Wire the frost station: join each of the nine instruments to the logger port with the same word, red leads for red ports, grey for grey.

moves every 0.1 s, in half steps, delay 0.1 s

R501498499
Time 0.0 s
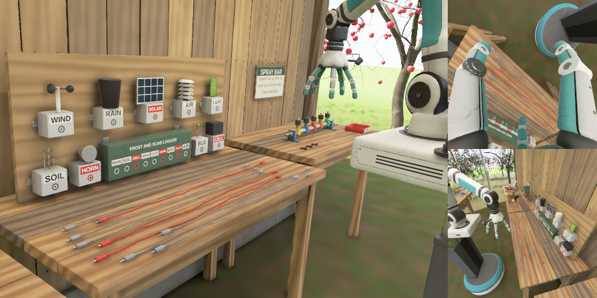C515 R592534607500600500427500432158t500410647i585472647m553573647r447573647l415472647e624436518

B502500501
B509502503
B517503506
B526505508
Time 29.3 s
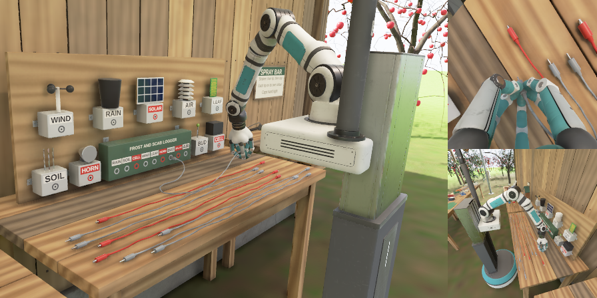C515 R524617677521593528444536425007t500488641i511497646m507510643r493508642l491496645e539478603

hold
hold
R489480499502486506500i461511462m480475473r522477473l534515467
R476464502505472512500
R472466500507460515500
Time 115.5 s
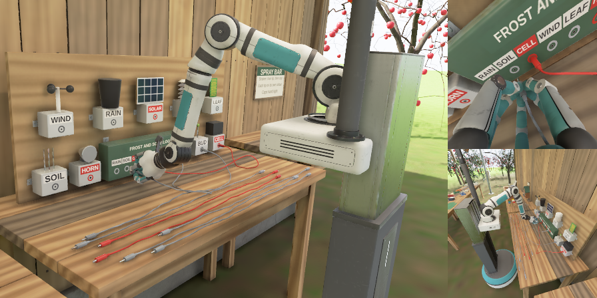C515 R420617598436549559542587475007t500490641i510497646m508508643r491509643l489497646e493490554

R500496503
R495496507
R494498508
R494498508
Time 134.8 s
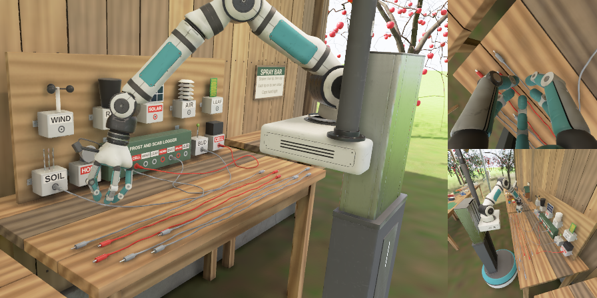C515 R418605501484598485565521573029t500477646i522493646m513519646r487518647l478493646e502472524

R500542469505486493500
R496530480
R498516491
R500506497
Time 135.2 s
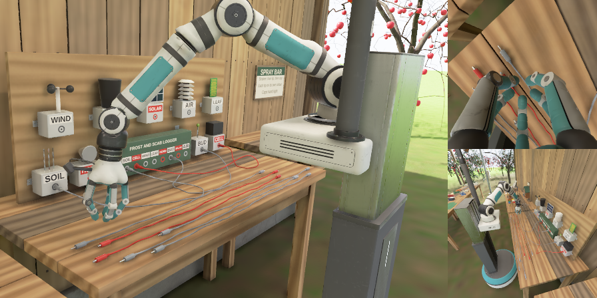C515 R418614495490599487559516579029t500477646i522493646m513519646r487518647l478493646e497481519

R502500499
hold
hold
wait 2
R491510479
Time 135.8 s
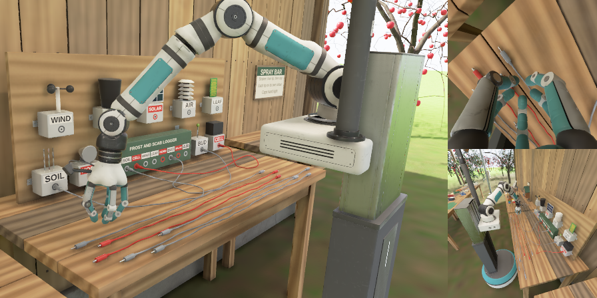C515 R417614495490599487559516579029t500477646i522493646m513519646r487518647l478493646e496482518

R477522459499498498500
R472528450
R473526455
R480524467
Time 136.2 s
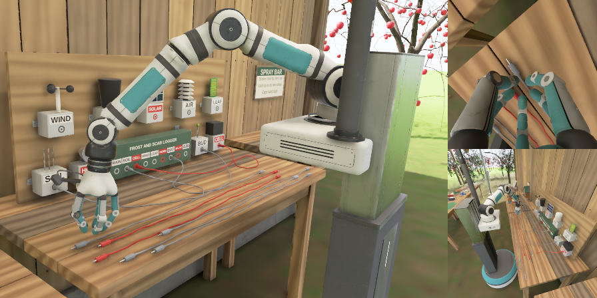C515 R412620486491599487558516580029t500477646i522493646m513519646r487518647l478493646e493490515

R490522482
R496518493
R500514497
R502510499
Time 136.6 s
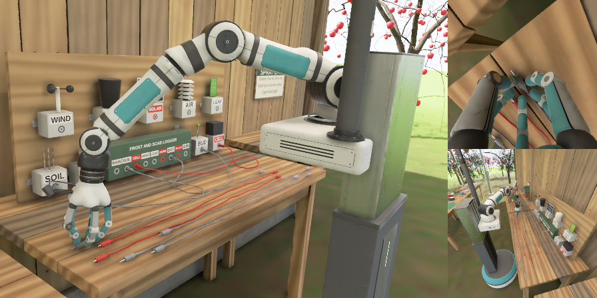C515 R409625483491599487559516579029t500477646i522493646m513519646r487518647l478493646e491497512

R504508499
R503508497
R502508496t500498502
R501508494500500500500
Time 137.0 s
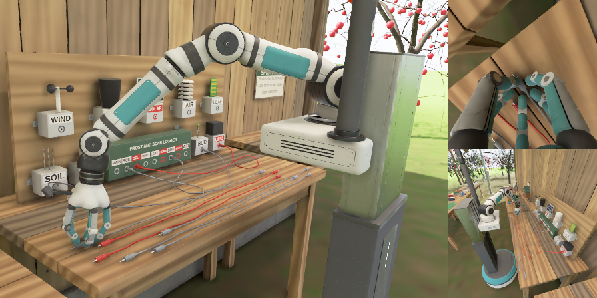C515 R409625482490599486558517579028t500480645i522493646m513519646r487518647l478493646e491498512

R501510492498500501500i499500500m500499500r501499500l501500500
R501510492494498502500t500502501i496501500m498496500r503496500l504501500
R499506493491498505500t500503501
R498506494489500509500t500499500i496502500m498497501r502497501l505502500
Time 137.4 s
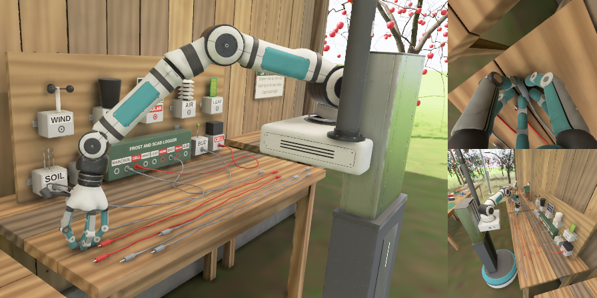C515 R408626480488598483557521579025t500479647i520493647m512516646r489516646l480493647e491499512

R498506491488500510500t500499500i495502500m501502501r499501501l505502500
R498506491486500509500l505502500
R501506494488500507500i495501500l505502500
R500504497491500508500i495501500r498503501l505502500
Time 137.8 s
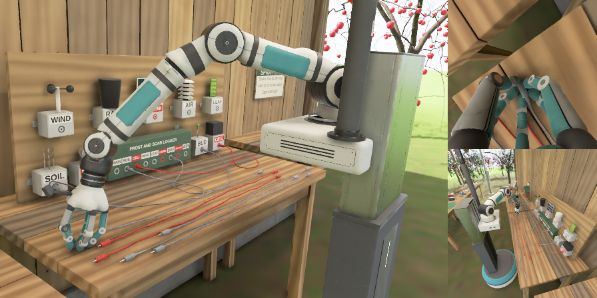C515 R406626479482595475556531577022t500478647i515495647m511515645r490514646l485495647e491498513

R502500499494500505500i495501500l505502500
R502496499i499500499l506502499
R503492500t500512494i484505490m492489494r508489493l516505490
R503488500498500501500t500523486i470509476m484477481r517476480l530509475
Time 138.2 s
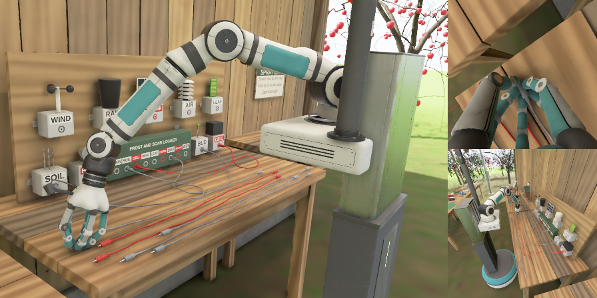C515 R406626478479594471555535576024t500479647i513496647m511516646r489515646l488497648e491497514

R503484500t500529480i461512464m478469469r523469469l538511462
R504480502t500519486i462512463m479473472r521474472
R504478502t500515489m479475473r520475473
R504468502l535511466
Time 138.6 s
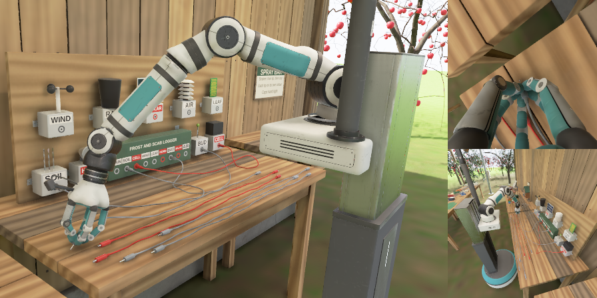C515 R406623478479593471555536576007t500492640i511497646m509510643r492509642l491498645e492494514

R505462503t500514490l535511465
R504474502
hold
R503498500
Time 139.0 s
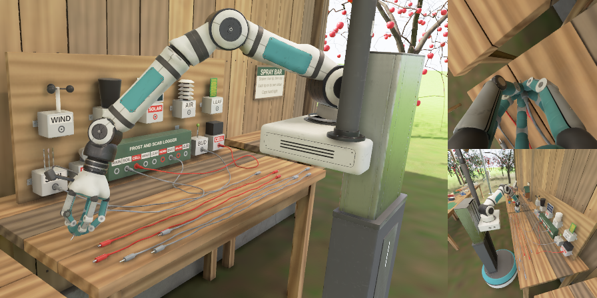C515 R406617478479593471555536576007t500491640i511497646m509510643r492509642l491498645e493490515

hold
R504492505500502500500
R509472521500504500500i462512462m478476473r521476473l535512465
R517450543501508502500
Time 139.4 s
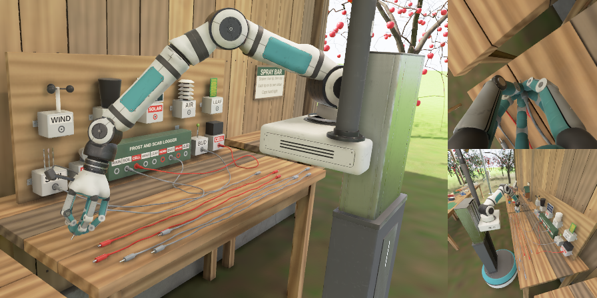C515 R407616479479593471556536575007t500491640i511497646m509510643r492509642l491498645e494489515

R530442571503518503500
R544448596505526506500
R551460608508532509500t500513491
R553472614510536512500
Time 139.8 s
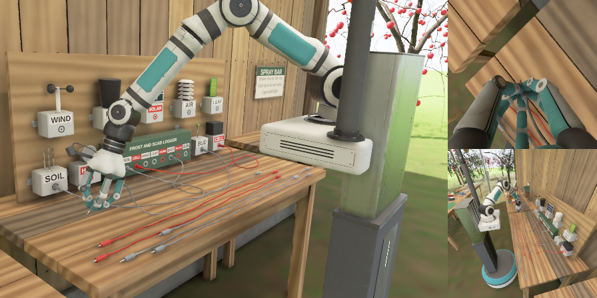C515 R413605497471593477565536567007t500492640i511497646m509511643r492509642l491498645e500475522

R554482616510538515500
R554486616510538515500
R556492617508538516500
R557496619508538516500t500517487i463511465m480474473r520474473l536511465
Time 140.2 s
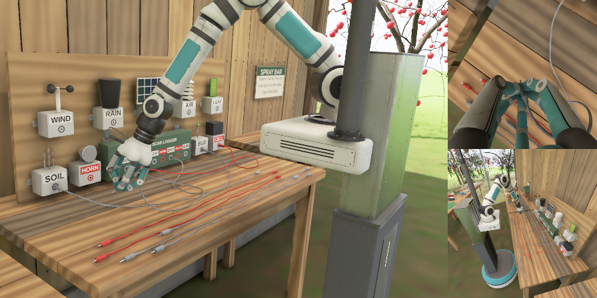C515 R424601522457590494577540549007t500491640i511497646m509510643r492509642l491498645e509462529

R561502624507538518500
R562506625507538518500
R558508623508538519500
R552506623508538522500
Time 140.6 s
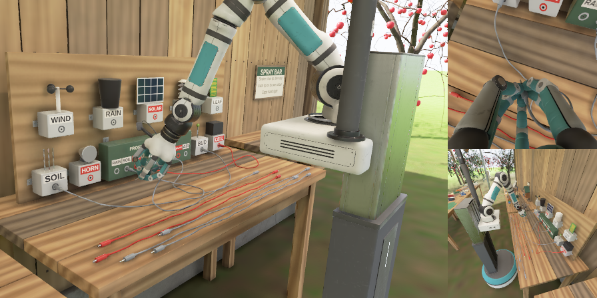C515 R436601548446584512583549528007t500492640i511497646m509510643r492509643l491498645e514457537

R550508623506538523500
R545510624506538523500
R540512623506538523500
R534516625508538525500
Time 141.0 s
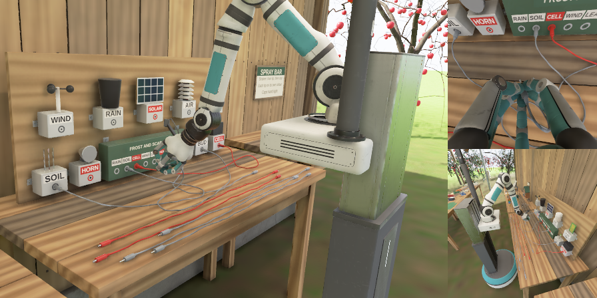C515 R446603575439573531578562507007t500492640i511497646m509510643r492509643l491498645e513459548

R525520627509536529500
R514526626508534532500
R498532623508530532500
R485534616509526529500
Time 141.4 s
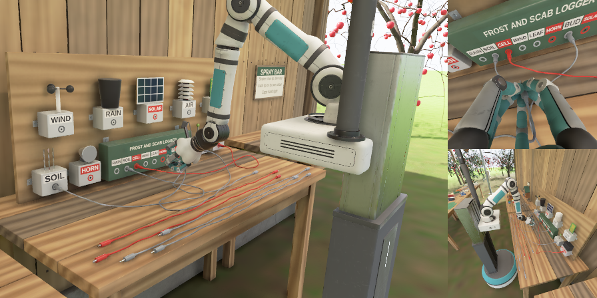C515 R451607603436557551563577492007t500492640i511497646m509510643r492509643l491498645e508469562

R472536598508518522500
R464534576508512516500
R465528552506508511500
R471522534504504507500
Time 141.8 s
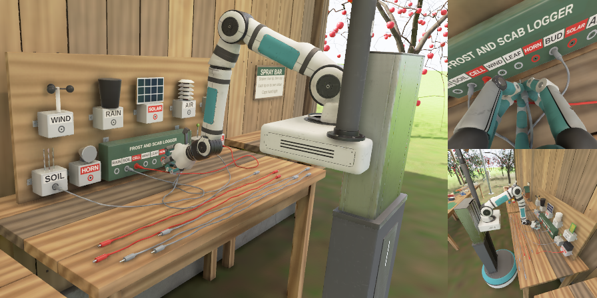C515 R444614623435545562550586490007t500492640i511497646m509510643r492509643l491498645e503485574

R483512517
R494504508
hold
hold
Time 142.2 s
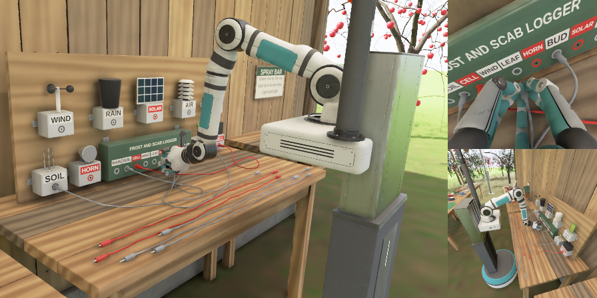C515 R441617627435542563548587491007t500492640i511497646m509510643r492509643l491498645e502491576

hold
hold
hold
hold
